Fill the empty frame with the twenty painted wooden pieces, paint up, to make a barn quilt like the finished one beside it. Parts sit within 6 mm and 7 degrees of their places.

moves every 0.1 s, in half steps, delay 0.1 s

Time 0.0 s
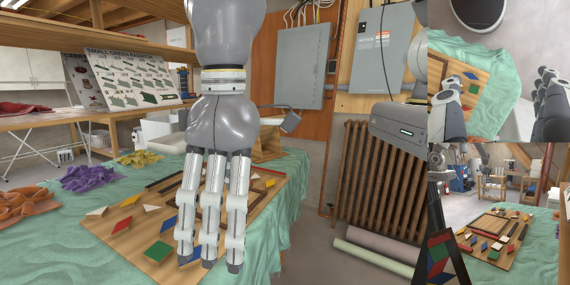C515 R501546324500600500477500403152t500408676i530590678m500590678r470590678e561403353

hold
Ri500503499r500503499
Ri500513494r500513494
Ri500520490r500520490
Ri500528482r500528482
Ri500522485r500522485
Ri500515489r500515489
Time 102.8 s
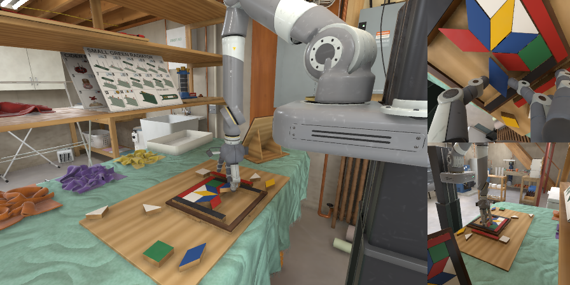C515 R514597452499600506483494598038t500468676i530616664m500529678r470616664e521429445

hold
hold
R500502500
R500506500
R500516500
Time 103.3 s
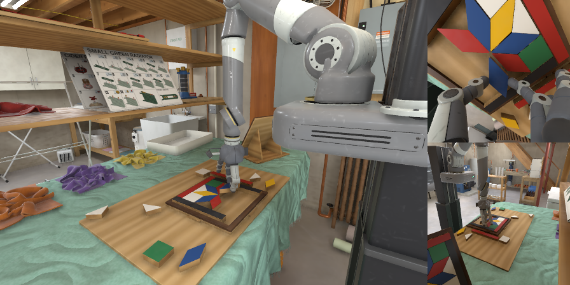C515 R514598452499600506483494598038t500468676i530616664m500529678r470616664e521430445

R500526500
R500526500
R497518501
hold
R499502502
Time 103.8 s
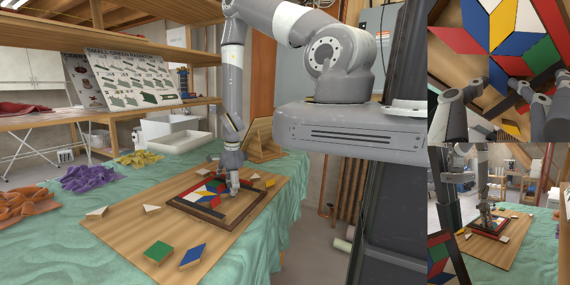C515 R514603452499600505483495598038t500468676i530616664m500529678r470616664e521436449

R499500502
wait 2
Rt500501500m500498500
Rt500499500m500499500
Rt500498500m500502500
R500494500t500497500m500503500
R500478500
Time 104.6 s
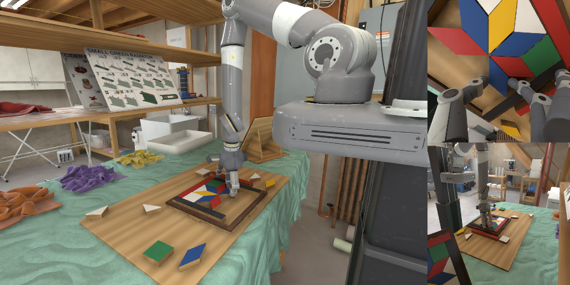C515 R514604452499600506483494598040t500467676i530616664m500530679r470616664e521436449

R502462501i500501499r500501499
R517464507501496498500i500505496m500502500r500505496
R536474517501492498500i500506495r500506495
R558484528500486500500i500506495r500506495
R576492537499480502500i500504497r500504497
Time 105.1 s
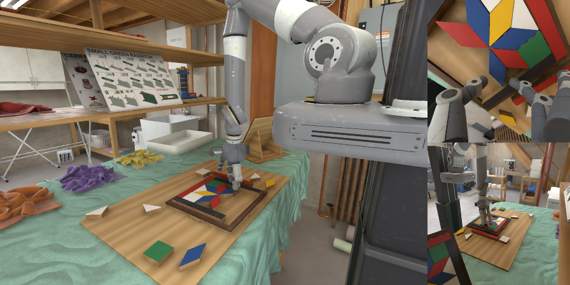C515 R519596455499600506479494597045t500465676i530621660m500533679r470621660e528428448

R581496539499478502500i500503498r500503498
R581498539500480500500
R580500537499480497500
R580502537498480499500
R581502539500480500500
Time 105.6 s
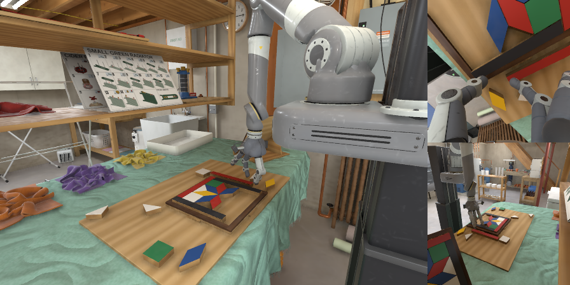C515 R539595464498600505461494592046t500465676i530625657m500534679r470625657e545427455

R579504539500480500500
R567510531500482500500
R552514525500486500500
R536516517500492500500
R522516511501496498500
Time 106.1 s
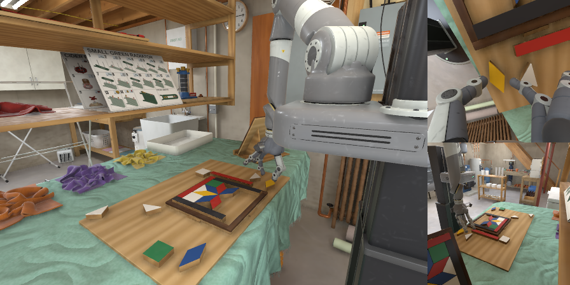C515 R559597474497600504445495583046t500465676i530625657m500534679r470625657e565430461

R509512506
R499510502
hold
R500502500
hold
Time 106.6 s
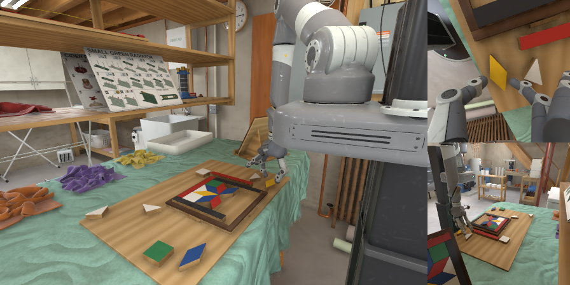C515 R562600475497600504443495582046t500465676i530624657m500534679r470625657e567433463

hold
R500514500
R501528498t500504500m500495499
R501528498499498502500t500505500m500494499
R500520500t500505500
R500510500t500505500m500495500
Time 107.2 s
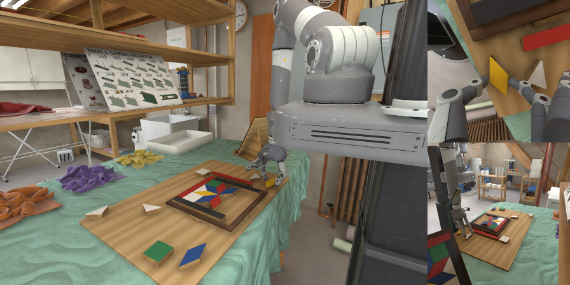C515 R562605475497600504443495582040t500467676i530624657m500531678r470625657e567437466

R500504500t500501500m500498500
Rt500501499i500498502m500497499r500498502
Ri500497503r500497503
Ri500496503r500496503
Rr500497503
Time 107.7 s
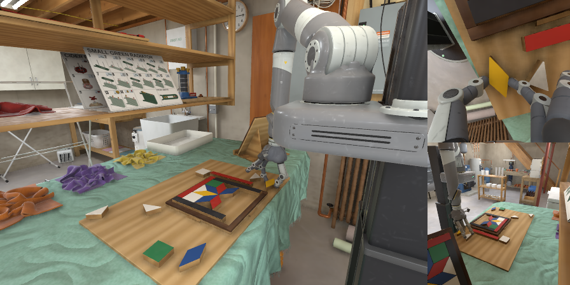C515 R562606475497600504443495582039t500468676i530622659m500530678r470622659e568439466

Ri500498502r500498502
Ri500496503r500496503
Rr500498501
Ri500498502
R500488500i500499501r500504497
R500466500
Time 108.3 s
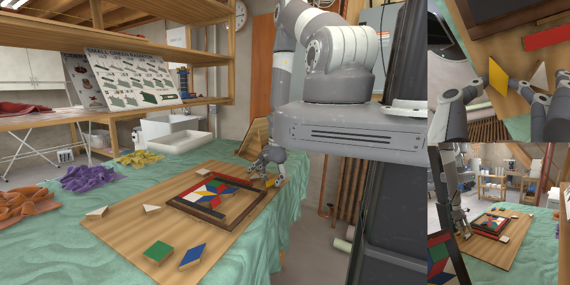C515 R562606475497600504443495582039t500468676i530618663m500530678r470613666e568438466

R493452495500504500500i500501499
R484452487500512500500
R470460477500522500500
R458474470500532500500
R452486463500536500500
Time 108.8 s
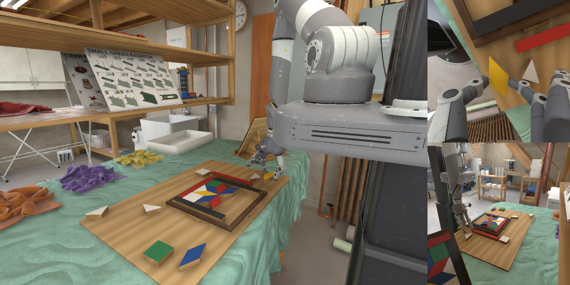C515 R558595472497600505451494587039t500468676i530615665m500530678r470619662e564428460

R450496463500536500500
R450500463500538500500
R450500463498538499500e456500491
R450500463498536499500e459500490
R450500463500536500500e458500487
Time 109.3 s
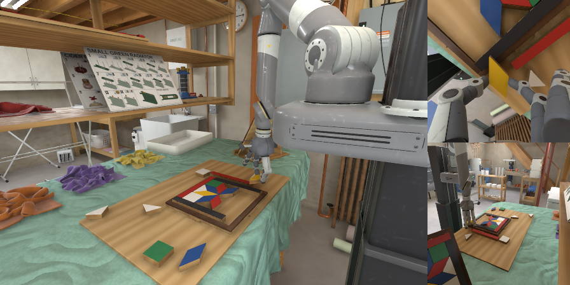C515 R545594462499600505485495599039t500468676i530616665m500530678r470619662e551426456

R449500460500536500500e458502487
R450500463500536500500e458500485
R450500463499536502500e457502485
R450500463500536500500e457502483
R450500463500536500500e459502484
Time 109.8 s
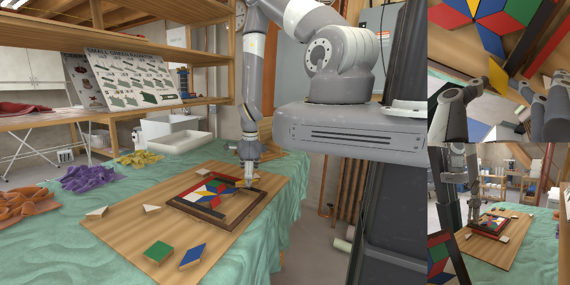C515 R531594452501600505521495598039t500468676i530616665m500530678r470619662e539426452

R450502463500536500500
R456504465500534500500
R461506469499528502500
R471506480499520502500
R483508489500512500500
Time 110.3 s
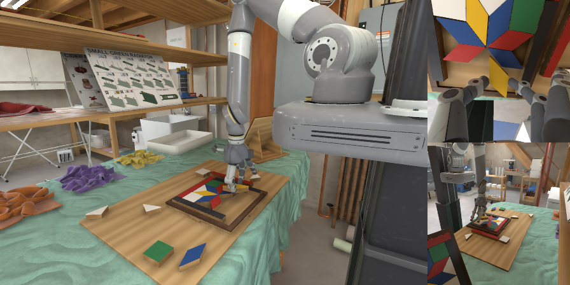C515 R518595442503600505552495585039t500468676i530616665m500530678r470619662e528428448

R491508494500506500500
R497510497
R500510500
R500508500
R500504500
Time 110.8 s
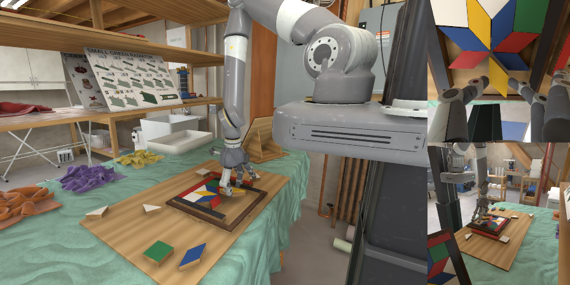C515 R516597440503600504557495582039t500468676i530616665m500530678r470619662e526431449

hold
hold
R500504500
R500510500
R500518500
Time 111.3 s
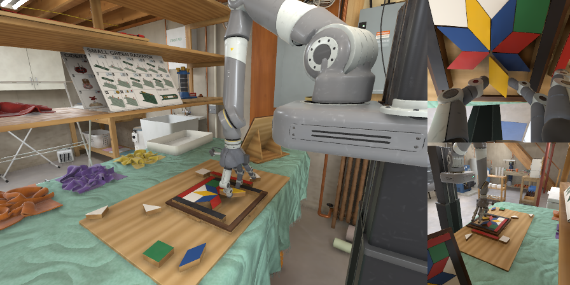C515 R516598440503600504557495582039t500468676i530616665m500530678r470619662e526432450

R499524502
R499522502
R500516500502502501500
R500508500
R499502502
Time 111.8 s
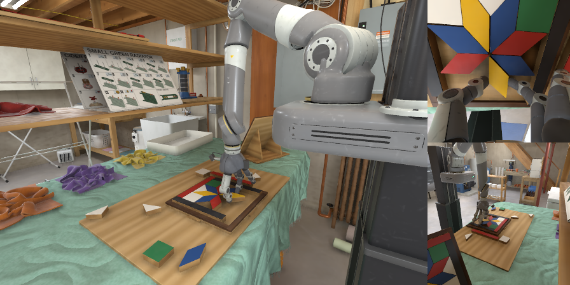C515 R516603440503600505557494582039t500468676i530616665m500530678r470619662e526438454

hold
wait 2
R500500500t500501500i500502498m500499500
Rt500499500i500501500m500499500
Rt500498500m500502500
R500494500i500501499
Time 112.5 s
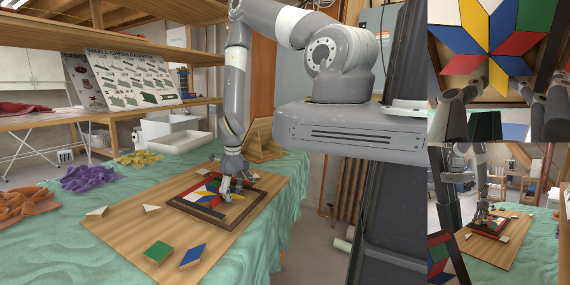C515 R515604440503600505558494582039t500467676i530615665m500530678r470619662e527438455

R500476500i500500501
R499462497t500498500i500501500m500502500r500501499
R495464485498492499500t500497500i500505496m500504500r500503497
R489474474498482499500t500497500i500506495r500504496
R481484456500474500500i500507494
